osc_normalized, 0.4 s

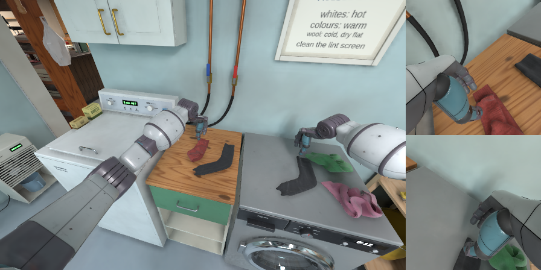R 879 -416 939, -1 1 -100, 100 -8 -1, 47, tips 21 24 153, 30 91 154, 5 92 154. L 931 142 928, -6 1 -100, -96 26 6, 42, tips 21 -27 153, 30 -89 155, 6 -90 154. Base. Head 9 37. Camera 162 13 1520, 79 12 -61, 15 -99 0

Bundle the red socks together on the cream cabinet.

[-0.037, -0.250, -0.033, 0.000, 0.000, 0.000, 0.21, 0.000, 0.000, 0.000, 0.000, 0.000, 0.000, 0.000, 0.000, 0.000, 0.111, -0.073, -0.113, -0.004, 0.000, 0.111, 0.29, 0.000, 0.000, 0.000, 0.000, 0.000, 0.000, 0.000, 0.000, 0.000, 0.000, 0.000, 0.000, 0.000, 0.000]
